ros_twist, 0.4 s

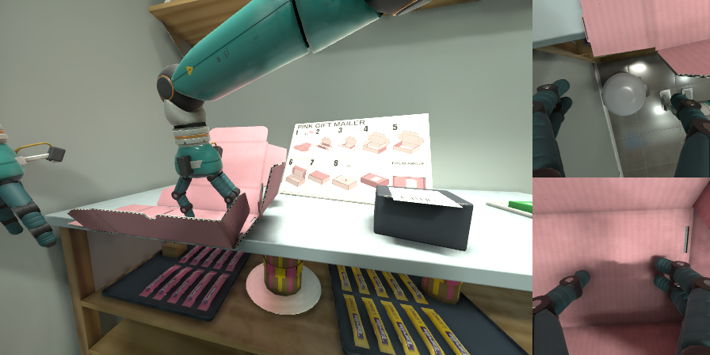R 496 221 820, 21 -3 -98, 2 -100 3, 77, tips 0 -47 145, 12 47 147, -12 47 146. L 367 483 816, 22 -8 -97, -24 -97 2, 120, tips 0 69 145, 12 -68 146, -12 -68 147. Base. Head 14 8. Camera 181 22 948, 96 24 -14, 24 -97 0

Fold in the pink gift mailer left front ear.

right_twist: {linear: {x: 0.001, y: 0.000, z: -0.017}, angular: {x: 0.00, y: 0.00, z: 0.00}}
right_gripper: {position: 0.079}
right_thumb: {thumb_x: 0.000, thumb_y: -0.005, thumb_z: 0.002}
right_index: {index_x: 0.000, index_y: 0.000, index_z: 0.000}
right_middle: {middle_x: 0.000, middle_y: 0.000, middle_z: 0.000}
left_twist: {linear: {x: 0.129, y: 0.013, z: 0.027}, angular: {x: -0.02, y: 0.07, z: 0.10}}
left_gripper: {position: 0.120}
left_thumb: {thumb_x: 0.000, thumb_y: 0.000, thumb_z: 0.000}
left_index: {index_x: 0.000, index_y: 0.000, index_z: 0.000}
left_middle: {middle_x: 0.000, middle_y: 0.000, middle_z: 0.000}
cmd_vel: {linear: {x: 0.000, y: 0.000}, angular: {z: 0.000}}
head: {pan: 0.00, tilt: 0.00}
